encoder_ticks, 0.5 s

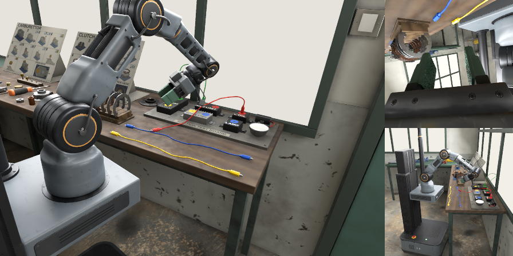R joints 2 35 89 24 103 25, 442 65 124, -67 42 -61, -53 -85 0, 48. Torso joints 380. Base. Camera -188 -544 425, 72 54 -43, 63 -78 7
2066,2451,3060,2326,3219,2335,48,380,0,0,2048

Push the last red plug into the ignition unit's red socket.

2052,2503,3121,2283,3197,2245,40,380,0,0,2048
